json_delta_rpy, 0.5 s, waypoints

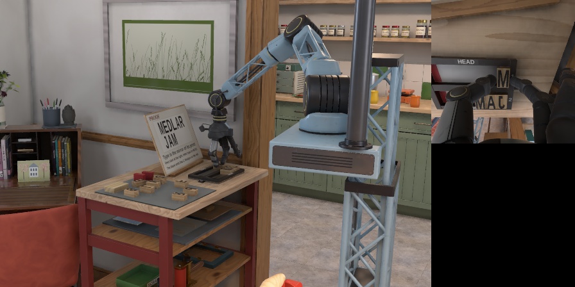R 601 -496 41, -1 -2 -100, -19 -98 2, 27, tips 0 -26 176, 30 116 164, 0 24 178, -30 116 164. Base. Camera -229 1670 616, 36 -91 -21, -93 -37 1

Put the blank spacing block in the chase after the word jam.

{"arm": {"position": {"x": 0.0, "y": 59.1, "z": 24.3}, "rotation": {"roll": -0.5, "pitch": -2.8, "yaw": 7.4}, "grip": 0.28, "thumb": {"thumb_x": 0.0, "thumb_y": -8.5, "thumb_z": 0.1}, "index": {"index_x": 0.0, "index_y": 7.7, "index_z": -6.8}, "middle": {"middle_x": 0.0, "middle_y": 8.9, "middle_z": 0.1}, "ring": {"ring_x": 0.0, "ring_y": 7.3, "ring_z": -6.8}}}
